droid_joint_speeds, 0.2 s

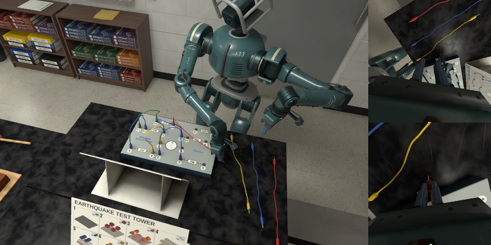R joints 73 -16 -97 55 -98 69 -25, 433 188 831, -2 19 -98, 99 12 1, 12. L joints 102 78 -82 114 -72 103 -65, 363 337 1084, -3 -15 -99, 97 -26 0, 26. Torso joints 406. Base. Camera 1158 446 1883, -57 -38 -73, -58 82 2

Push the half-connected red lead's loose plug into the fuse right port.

[0.34, 0.07, 0.13, 0.30, 0.17, 0.39, -0.05, 1.00, 0.00, 0.00, 0.00, 0.00, 0.00, 0.00, 0.00, 0.77, 0.000, 0.000, 0.000, 0.00]
